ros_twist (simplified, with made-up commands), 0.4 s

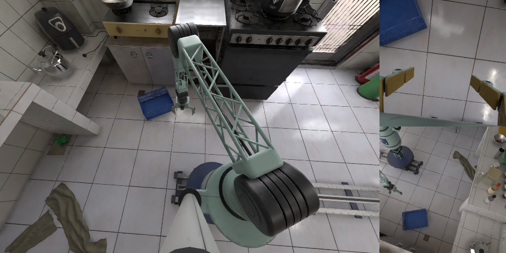R 705 325 346, 0 0 -100, 0 -100 0, 176. Base. Head 4 66. Camera 40 214 1505, 41 3 -91, 7 -100 0

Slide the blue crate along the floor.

twist: {linear: {x: 0.001, y: 0.000, z: -0.091}, angular: {x: 0.00, y: 0.00, z: 0.00}}
gripper: {position: 0.176}
cmd_vel: {linear: {x: 0.000, y: 0.000}, angular: {z: 0.000}}
head: {pan: 0.00, tilt: 0.00}
